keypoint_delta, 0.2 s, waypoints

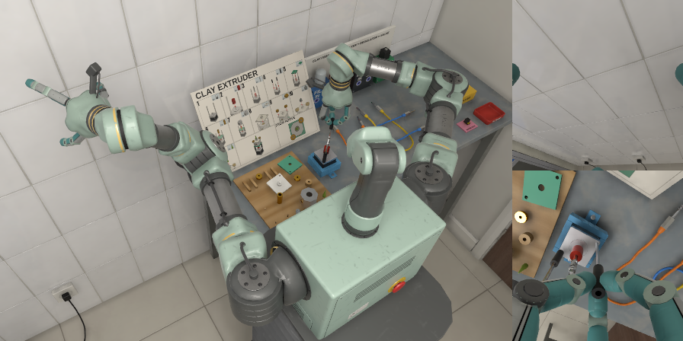R 254 1047 1041, 1 100 2, 86 -2 50, 6, tips 0 -10 145, 10 6 146, -9 6 146. L -394 693 727, -69 35 63, 68 2 74, 142, tips 0 82 147, 71 -41 147, -71 -41 147. Base. Camera 1236, 1 78 62, 100 -1 0

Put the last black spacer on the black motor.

R500533501506501502496501497t500512493i481490488m517492490 L500500500 B500500500
